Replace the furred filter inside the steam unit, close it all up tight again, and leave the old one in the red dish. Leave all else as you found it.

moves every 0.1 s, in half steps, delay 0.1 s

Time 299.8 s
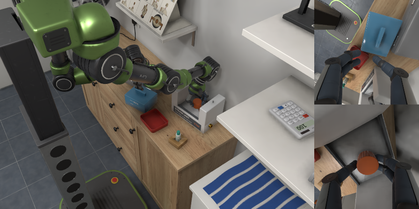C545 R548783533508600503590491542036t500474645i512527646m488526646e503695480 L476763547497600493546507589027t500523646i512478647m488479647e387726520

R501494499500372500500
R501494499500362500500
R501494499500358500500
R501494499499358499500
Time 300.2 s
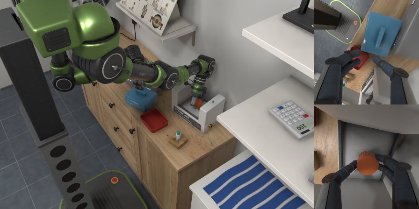C545 R548783533503600509534490593036t500474645i512527646m488526646e500695483 L476763547497600493546507588027t500523646i512478647m488479647e387726520

R500494500499358499500
R500494500499358499500
R500494500499358499500
R500494500499356499500
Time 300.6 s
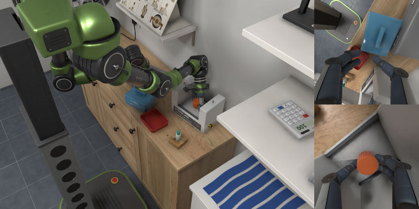C545 R549783533496600509468490594035t500474645i512527646m488526646e495701480 L476763547496600493546507589027t500523646i512478647m488479647e387726520

R500494500500356497500
R500494500500356497500
R499494501500358497500
R497492500500358497500
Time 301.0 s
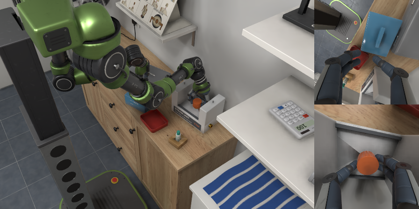C545 R549783534491600503407491534035t500474645i512527646m488526646e486711470 L476763547497600493546507589027t500523646i512478647m488479647e387726520

R497492500501358499500
R497492500501364499500
R499490499501384499500
R499490499503412497500
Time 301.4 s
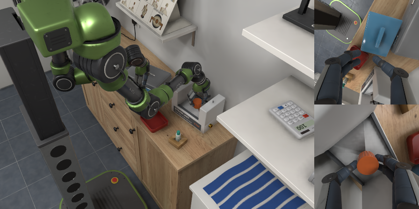C545 R549783534491600495408490462035t500474645i512527647m488526646e483716463 L476763547496600493546508589027t500523646i512478647m488479647e387726520

R500492497503446497500
R500492497
hold
hold
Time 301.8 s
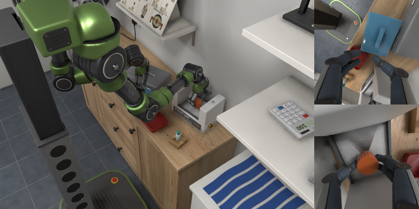C545 R548783534493600494419491441035t500474645i512527646m488526646e482717461 L475763547497600493546507589027t500523646i512478647m488479647e387726520

hold
Rt500526490i500479493m500479493
R500494497t500509497i500492498m500493498
Rt500499500i500501500m500501500
R500494497500502500500t500498500i500502500m500502500
R501494496500518500500t500498500i500503500m500503500
